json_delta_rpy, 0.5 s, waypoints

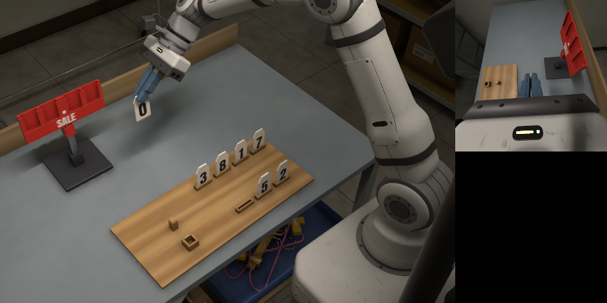R 600 259 1067, -3 73 -69, 100 3 -1, 3. Base. Camera -251 692 1872, 54 -43 -72, -62 -79 1

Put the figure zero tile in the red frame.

{"arm": {"position": {"x": 126.0, "y": 57.6, "z": 52.8}, "rotation": {"roll": 0.3, "pitch": -0.4, "yaw": -0.9}, "grip": 0.00}}
